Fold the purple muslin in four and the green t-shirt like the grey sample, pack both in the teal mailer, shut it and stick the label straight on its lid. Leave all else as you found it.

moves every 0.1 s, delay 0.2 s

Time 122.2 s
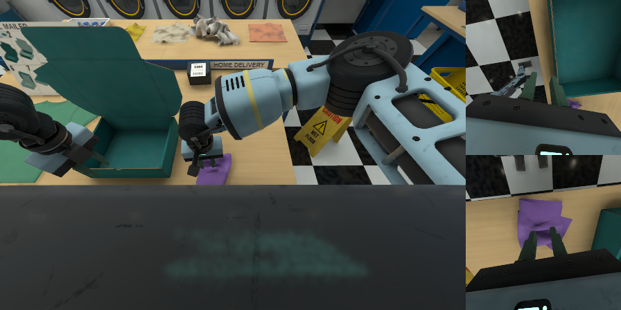C559 R481621311500600500401500486027e554539309 L410599298500600500538500593027e356538243 E500560

R479511502500492500500
R479512502501491500500
R480512502501491500500
R480512501500491500500
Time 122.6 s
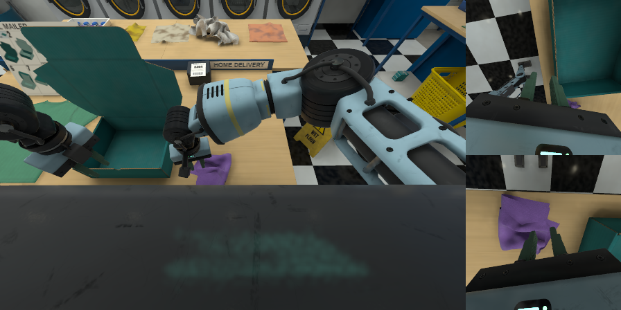C559 R472626312500600500404500473027e544544307 L410599298500600500537500593027e356538243 E500560

R481511501500492501500
R488507501
hold
hold
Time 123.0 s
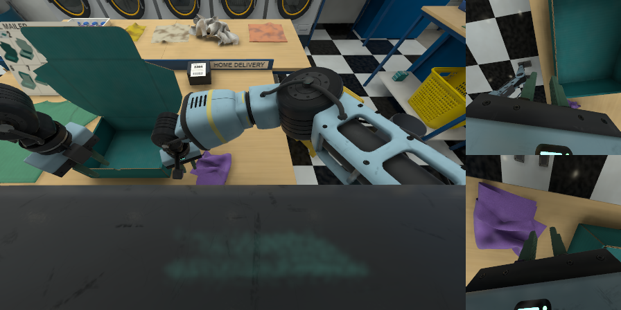C559 R464631312500600500408500462027e535549304 L410599298500600500538500593027e356538243 E500560

L500500500
R500501500
R499507500500499500500
R499513500
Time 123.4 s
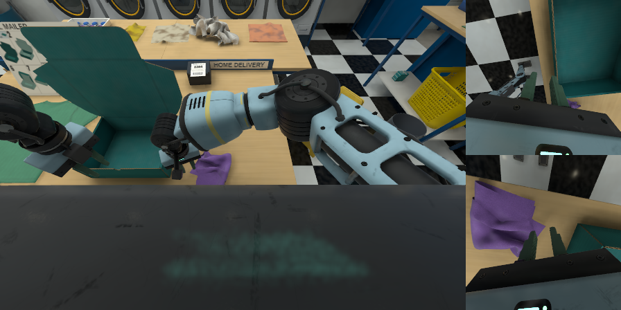C559 R463631312500600500408500462027e535549303 L410599298500600500538500593027e356538243 E500560

R500516500
R500515501
R500509500
hold
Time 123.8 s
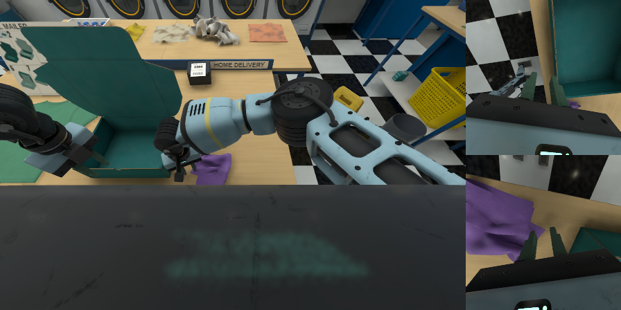C559 R463637312500600500408500461027e533553302 L410599298500600500538500593027e356538243 E500560

R500501500
hold
hold
hold
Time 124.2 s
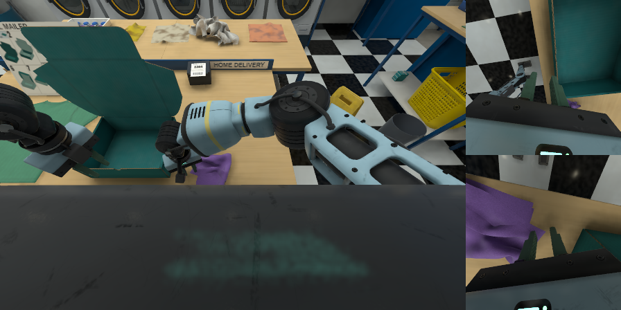C559 R463638312500600500408500461027e533554302 L410599298500600500538500593027e356538243 E500560

hold
R500501500
R500503500
R500503500
R500502500
R500503500500500499495
hold
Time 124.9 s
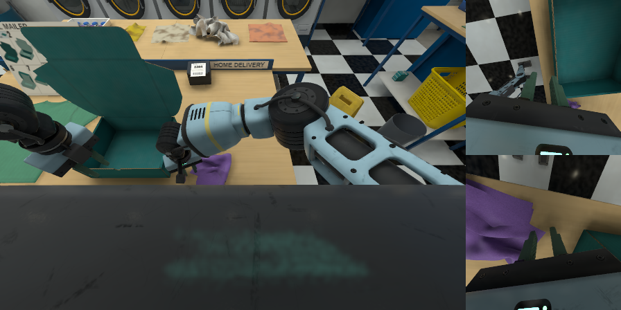C559 R463639312500600500408500461027e533555302 L410599298500600500538500593027e356538243 E500560

hold
R499502499500500501500
R499502499500500501496
R501502500
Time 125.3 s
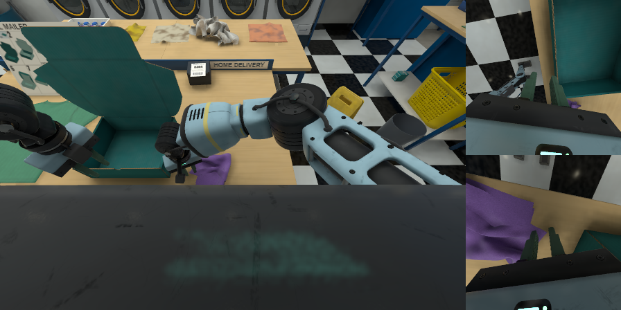C559 R463639313501600500408501461022e532555302 L410600298500600500538500593027e356538243 E500560

R502502501500500500496
R502502501
R502502501500500501495
R503502501
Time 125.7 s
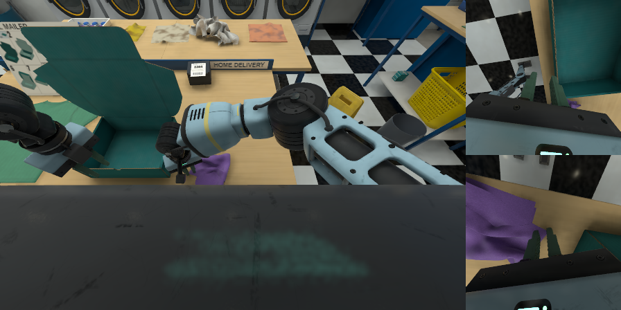C559 R463639313501600500408501461014e533555302 L410600298500600500538500593027e356538243 E500560

R503502501500500500497
R503503502
R502502501500500500507
R503502502
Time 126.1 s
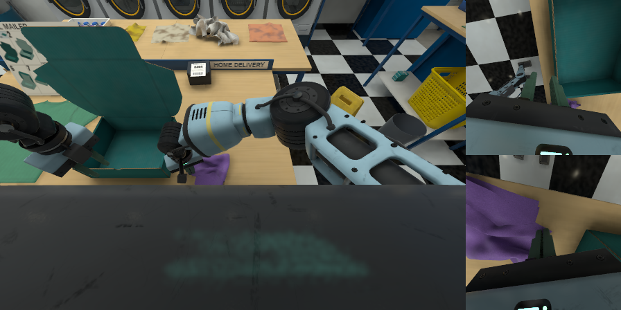C559 R464639313500600500408500461001e534554302 L410599298500600500538500593027e356538243 E500560

R503503502500500500495
hold
hold
hold
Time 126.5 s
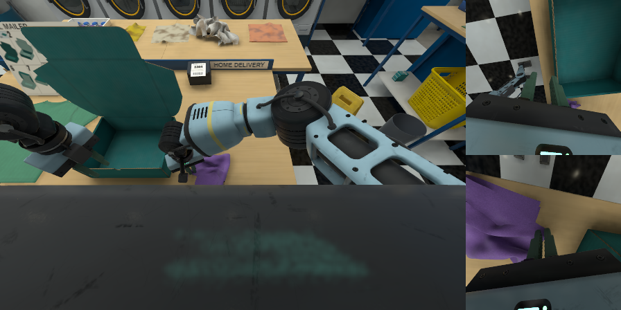C559 R465639313500600500408500461001e534554303 L410599298500600500538500593027e356538243 E500560

R501502501
hold
hold
hold
hold
R501503500
hold
hold
hold
R501502501
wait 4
R501503500
hold
hold
hold
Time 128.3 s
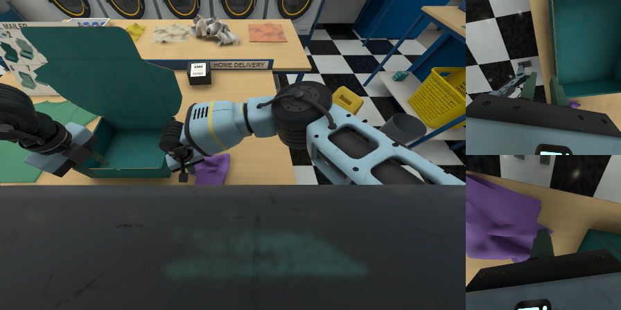C559 R465639313500600500408500461000e535554303 L410600298500600500538500593027e356538243 E500560

R501502501
hold
hold
hold
R501503500
hold
hold
hold
R501502501
hold
hold
hold
R501503500
hold
hold
hold
R501502501
hold
hold
hold
R501503500
hold
hold
hold
R501502501
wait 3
R501503500
hold
hold
R502500500500501500500
R503497500500502500500
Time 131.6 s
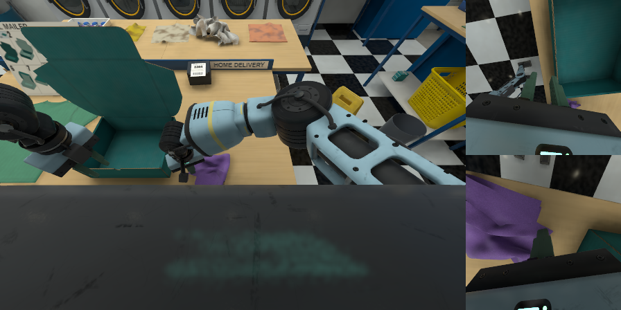C559 R465639313500600500408500461000e535554303 L410599298500600500538500593027e356538243 E500560

R505493500500503500500
R506490499500504500500
R506489498500504500500
R505489499500504500500
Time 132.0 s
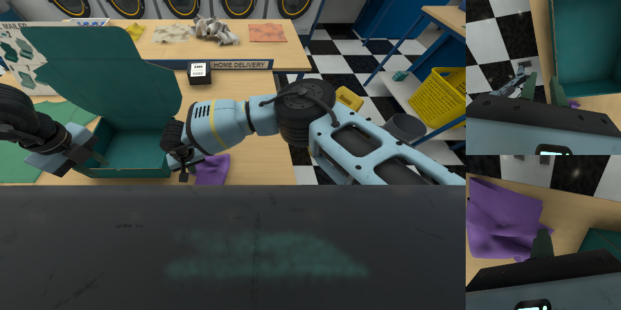C559 R467637313500600500407500464000e537552304 L410599298500600500538500593027e356538243 E500560

R504491499500503500500
R503494499500502500500
R502497500
hold
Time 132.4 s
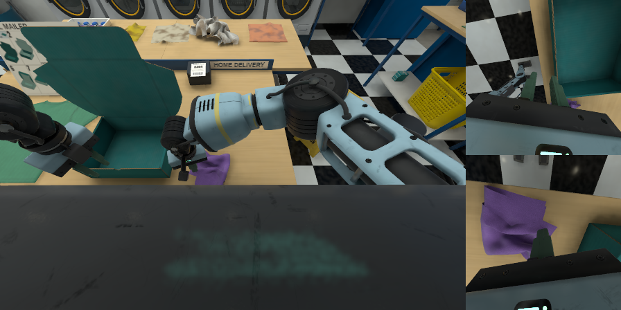C559 R468633312500600501405500468000e539550305 L410599298500600500538500593027e356538243 E500560

hold
R497500500500499500508
R494501499500498499515
R491501499500497499500
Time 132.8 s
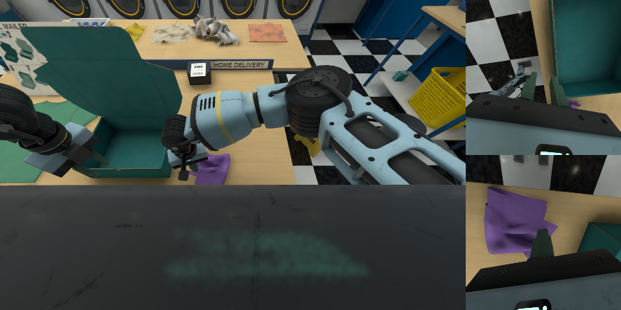C559 R469632313500600501405500469000e540549305 L410599298500600500538500593027e356538243 E500560

R490502499500497499500e489507495
R493501500500498499500e496515496
R497500500e503523497
Re507526497
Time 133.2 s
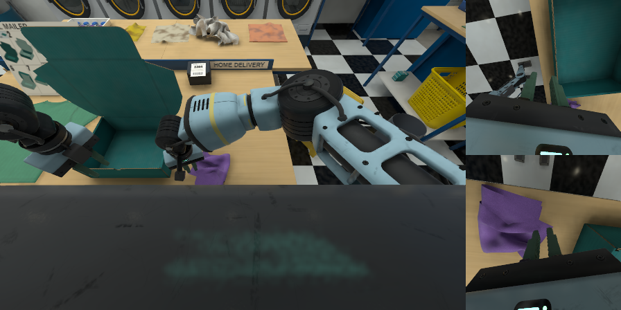C559 R465633312501600501406501466015e536551304 L410600298500600500538500593027e356538243 E500560

Re507526496
Re505525495
R499501499500499500513e502522494
R496502500501497499500e495511494
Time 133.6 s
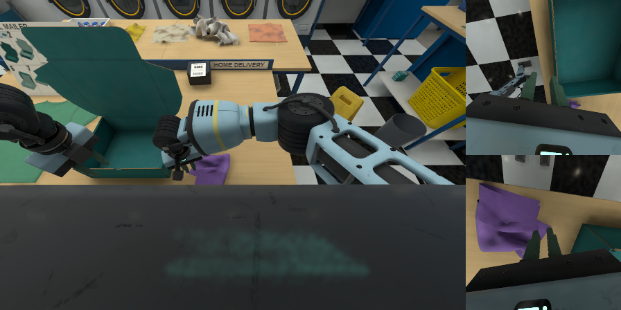C559 R465633313502600500406502465015e538561302 L410600298500600500538500593027e356538243 E500560

R495504500501496498500
R496506500
R499507500
R500508500
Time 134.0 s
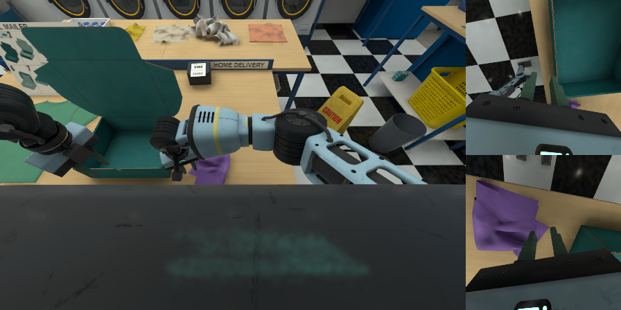C559 R463634313503600501408504461028e536567300 L410600298500600500538500593027e356538243 E500560

R500508500
R500507500
R500505500
hold
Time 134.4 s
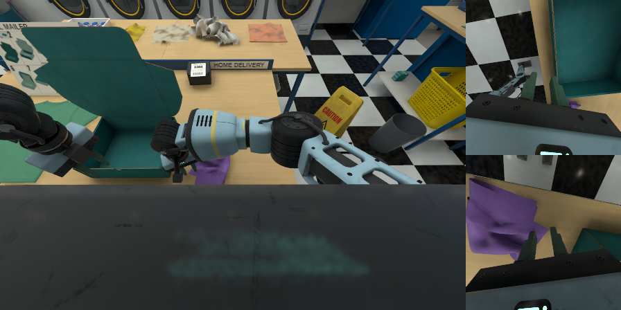C559 R463637313504600501408504461028e535568299 L410600298500600500538500593027e356538243 E500560

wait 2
R500500500
R500501500
R500502500
R500503500
